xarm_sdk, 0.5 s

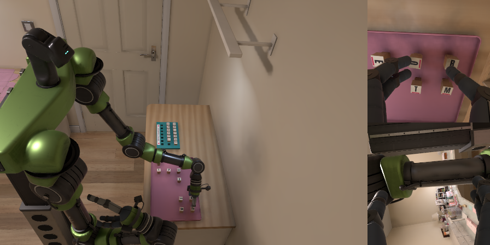R 176 -251 581, -95 29 -11, 10 -3 -99, 126, tips 0 -75 146, 12 74 147, -12 74 147. L 580 78 66, 0 1 -100, -5 -100 -1, 53, tips 0 36 146, 12 -34 146, -12 -34 146. Base. Camera 348 -690 1410, 12 71 -69, 99 -7 10
right.set_servo_cartesian([176.2, -250.9, 581.4, -96.2, 0.2, 72.9])
right.set_gripper_position(850)
right.move_thumb(0.0, -74.8, 145.6)
right.move_index(11.5, 73.6, 146.7)
right.move_middle(-11.5, 73.6, 146.7)
left.set_servo_cartesian([580.4, 78.4, 66.3, -179.3, 0.1, -2.7])
left.set_gripper_position(358)
left.move_thumb(0.0, 35.8, 145.8)
left.move_index(11.5, -34.5, 146.4)
left.move_middle(-11.5, -34.4, 146.5)
base.move(0.0, 0.0, 0.0)

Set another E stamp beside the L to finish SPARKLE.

right.set_servo_cartesian([176.2, -249.4, 581.7, -96.2, 0.2, 72.9])
left.set_servo_cartesian([580.3, 79.5, 66.2, -179.4, 0.1, -2.7])
left.set_gripper_position(357)
left.move_thumb(0.0, 35.7, 145.8)
left.move_index(11.5, -34.6, 146.3)
left.move_middle(-11.5, -34.2, 146.4)
base.move(0.0, 65.7, 0.0)
